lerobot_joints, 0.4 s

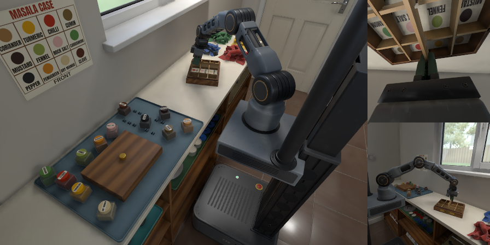R joints 40 56 67 11 53 115, 540 -360 79, 17 6 -98, -32 95 0, 3. Torso joints 541. Base. Camera 46 734 703, 33 -64 -69, -88 -48 2
{"j1.pos": 39.7, "j2.pos": 55.5, "j3.pos": 66.6, "j4.pos": 11.1, "j5.pos": 53.2, "j6.pos": 115.2, "grip.pos": 3, "t1.pos": 541.0, "forward.pos": 0.0, "left.pos": 0.0, "turn_left.pos": 0.0}

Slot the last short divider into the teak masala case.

{"j1.pos": 39.5, "j2.pos": 56.8, "j3.pos": 65.9, "j4.pos": 10.6, "j5.pos": 52.7, "j6.pos": 115.6, "grip.pos": 0, "t1.pos": 541.0, "forward.pos": 0.0, "left.pos": 0.0, "turn_left.pos": 0.0}
